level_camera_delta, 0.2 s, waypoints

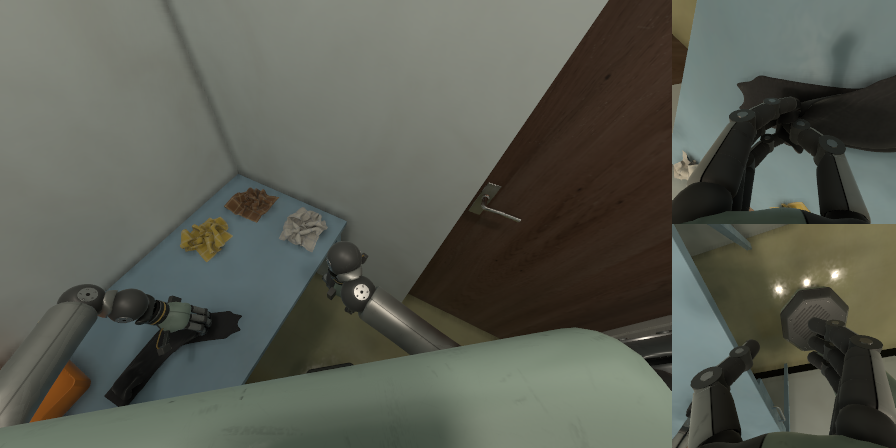R 19 713 251, 0 100 0, 79 0 -62, 57, tips 0 -38 145, 23 36 147, 0 36 147, -23 36 147. L -415 804 188, 32 95 4, -94 33 -12, 1, tips 0 6 145, 23 4 144, 0 -12 149, -23 0 145. Base. Head -9 54. Camera 1657, 0 81 58, 100 0 0

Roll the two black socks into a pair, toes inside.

R500500500500500500501t500500500i500501500m500500500r500500500 L500496500503500484499t500488494i500501500m500513495r500501499 B500500500
